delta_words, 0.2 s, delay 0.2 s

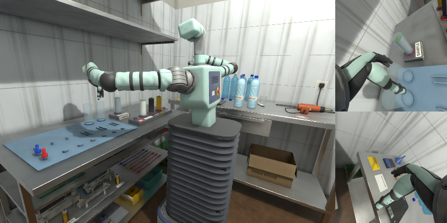R 245 79 1520, 0 100 1, 2 -1 100, 81, tips 13 -10 103, 18 89 104, 3 90 105. L -446 202 1062, 1 100 0, 14 0 -99, 72, tips 13 3 105, 20 -82 105, 5 -81 105. Base. Camera 393, 1 26 97, 100 -3 0

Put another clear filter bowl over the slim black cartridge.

L left 59 down 7 near 21 ccw 16 open 1t500500500i500500500m500499500 B500500500
